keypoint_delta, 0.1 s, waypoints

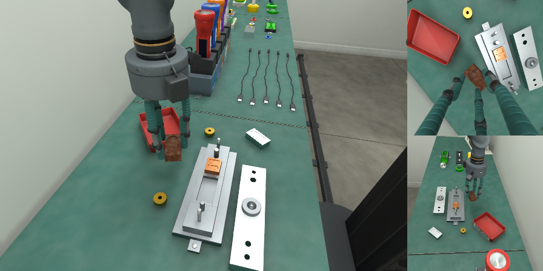R -68 347 369, 2 100 0, 100 -2 8, 49. Camera 462, 1 66 75, 100 -2 0

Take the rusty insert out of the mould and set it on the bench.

R488521510507499494487501502
